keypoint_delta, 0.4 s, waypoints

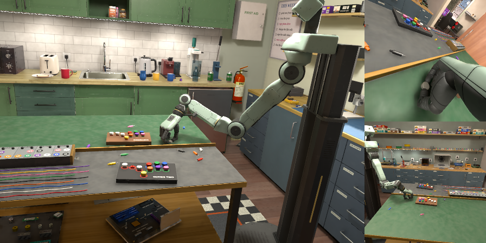R -27 633 1505, 0 100 0, -70 -1 -71, 11, tips 22 34 129, 24 74 130, 8 53 89, -13 48 79. Base. Camera 630, 2 31 95, 100 -7 0

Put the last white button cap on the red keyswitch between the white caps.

R500500500493501493508501508t500505499i500496499m500499493r500500494 B500500500
